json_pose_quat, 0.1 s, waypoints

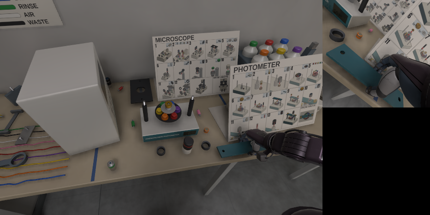R 337 -397 23, 0 0 -100, 100 -3 0, 38, tips 13 14 104, 20 64 105, 6 64 105, -8 34 52, -18 33 46. Base. Head -12 48. Camera 127 -20 564, 66 -14 -74, -21 -98 0
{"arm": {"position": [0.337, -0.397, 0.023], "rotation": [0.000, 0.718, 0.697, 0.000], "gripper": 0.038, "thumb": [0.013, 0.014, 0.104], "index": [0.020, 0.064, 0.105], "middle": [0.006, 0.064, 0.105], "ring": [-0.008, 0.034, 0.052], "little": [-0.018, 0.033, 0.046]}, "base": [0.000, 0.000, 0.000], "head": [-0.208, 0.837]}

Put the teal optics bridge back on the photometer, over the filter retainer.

{"arm": {"position": [0.337, -0.397, 0.024], "gripper": 0.024, "thumb": [0.015, 0.043, 0.096], "index": [0.019, 0.049, 0.102], "middle": [0.005, 0.049, 0.100], "ring": [-0.009, 0.034, 0.050], "little": [-0.018, 0.033, 0.045]}}
